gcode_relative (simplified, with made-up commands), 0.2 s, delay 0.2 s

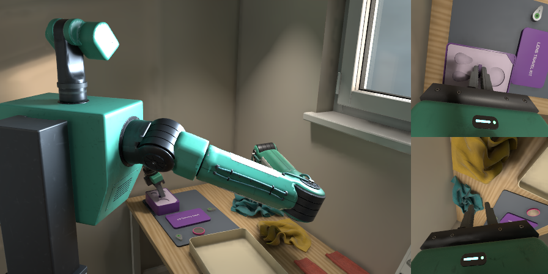R 597 -446 189, 41 8 -91, -86 37 -36, 26. L 664 21 70, 26 -25 -93, -70 -71 -1, 7. Base. Camera -774 -633 812, 92 28 -28, 30 -95 2

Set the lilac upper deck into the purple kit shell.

T2 G91 G1 X-0.2 Y0.1 Z-0.7 A0.0 B0.0 C0.0 S4.3
